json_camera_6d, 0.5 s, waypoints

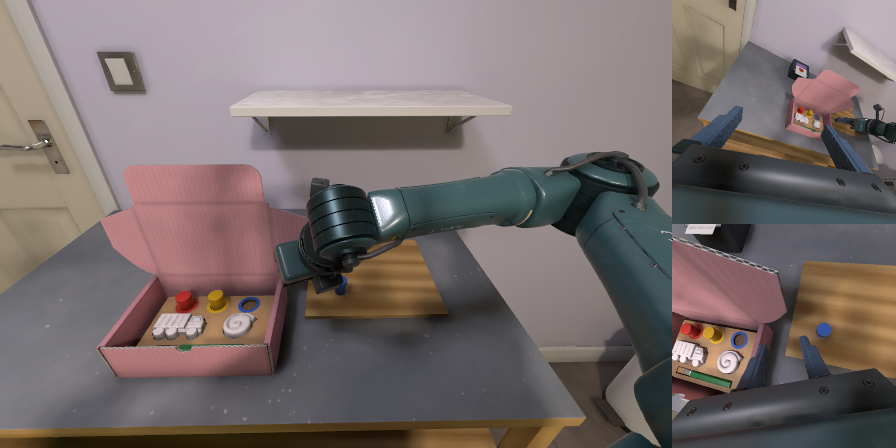R -45 81 470, -24 39 89, 92 -21 34, 43. L -456 27 105, 10 2 99, 97 -22 -10, 110. Base. Head -21 31. Camera 416, 0 -86 -51
{"right": {"position": [-0.045, 0.081, 0.470], "rotation": [-0.319, -0.895, 0.310, 0.916, -0.208, 0.342], "gripper": 0.043}, "left": {"position": [-0.456, 0.027, 0.105], "rotation": [-0.215, -0.976, 0.041, 0.971, -0.218, -0.097], "gripper": 0.110}, "base": [0.000, 0.000, 0.000], "head": [-0.366, 0.540]}

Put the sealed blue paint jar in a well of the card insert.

{"right": {"position": [0.010, 0.074, 0.526], "rotation": [-0.316, -0.906, 0.282, 0.916, -0.214, 0.339], "gripper": 0.044}, "left": {"position": [-0.456, 0.027, 0.105], "rotation": [-0.215, -0.976, 0.041, 0.971, -0.218, -0.096], "gripper": 0.110}, "base": [0.000, 0.000, 0.000], "head": [-0.364, 0.540]}
